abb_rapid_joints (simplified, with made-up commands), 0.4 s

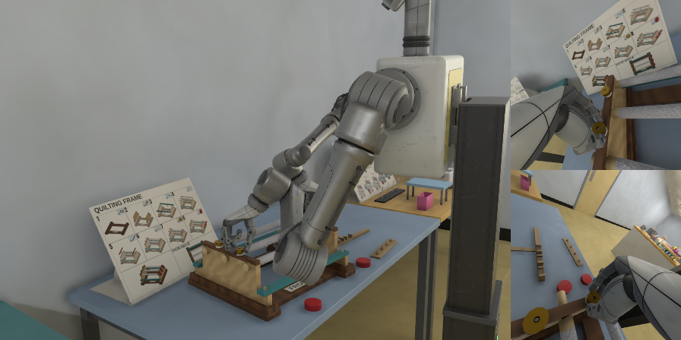R joints 59 53 -89 115 92 -93 -133, 423 -272 182, 0 0 -100, -89 -46 0, 21, tips 16 33 134, 25 69 136, 7 69 135, -11 43 68. L joints 19 19 -53 111 -10 -97 75, 527 93 182, -1 1 -100, -95 -31 0, 20, tips 15 -31 134, 26 -67 135, 7 -68 135, -11 -43 67. Torso joints 931. Base. Camera -211 1291 739, 48 -85 -22, -87 -49 -3
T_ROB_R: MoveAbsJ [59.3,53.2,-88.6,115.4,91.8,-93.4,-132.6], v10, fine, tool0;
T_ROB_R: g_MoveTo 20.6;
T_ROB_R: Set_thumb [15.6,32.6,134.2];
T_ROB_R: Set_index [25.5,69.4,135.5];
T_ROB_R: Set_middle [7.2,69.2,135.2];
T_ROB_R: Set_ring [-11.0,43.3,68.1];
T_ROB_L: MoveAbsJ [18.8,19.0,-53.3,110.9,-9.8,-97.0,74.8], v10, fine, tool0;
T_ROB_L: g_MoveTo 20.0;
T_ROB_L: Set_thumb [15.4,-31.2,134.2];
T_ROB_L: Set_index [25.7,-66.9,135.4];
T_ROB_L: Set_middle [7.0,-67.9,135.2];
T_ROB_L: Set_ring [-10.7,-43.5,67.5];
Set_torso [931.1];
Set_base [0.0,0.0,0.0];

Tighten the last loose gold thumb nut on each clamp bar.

T_ROB_R: MoveAbsJ [53.9,60.5,-80.2,111.1,105.0,-78.0,-108.5], v100, fine, tool0;
T_ROB_R: g_MoveTo 4.9;
T_ROB_R: Set_thumb [16.5,44.3,131.3];
T_ROB_R: Set_index [25.4,64.2,133.5];
T_ROB_R: Set_middle [6.1,63.8,133.3];
T_ROB_R: Set_ring [-11.0,44.3,63.0];
T_ROB_L: MoveAbsJ [24.1,36.8,-58.0,117.6,13.7,-68.1,45.7], v200, fine, tool0;
T_ROB_L: g_MoveTo 5.4;
T_ROB_L: Set_thumb [16.4,-43.2,131.2];
T_ROB_L: Set_index [24.8,-61.4,134.0];
T_ROB_L: Set_middle [6.8,-61.9,133.3];
T_ROB_L: Set_ring [-10.6,-44.5,62.4];
